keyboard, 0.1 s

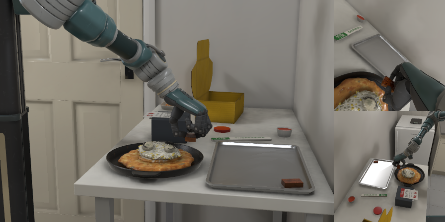R 62 298 1074, 0 100 -1, 100 0 -6, 7, tips 18 31 106, 18 62 108, 7 43 72, -10 41 65, -21 39 58. Base. Camera 369, 0 20 98, 100 0 0

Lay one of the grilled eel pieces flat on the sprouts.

> a22 f1 s1 e2 x1
